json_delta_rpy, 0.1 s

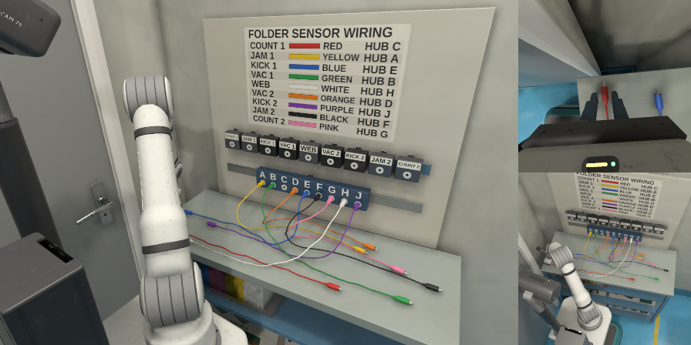R 359 433 42, -3 35 -94, 100 8 0, 24. Base. Camera -228 -434 671, 73 53 -43, 58 -82 -3

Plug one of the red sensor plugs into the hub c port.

{"arm": {"position": {"x": 0.4, "y": 0.1, "z": -7.0}}}
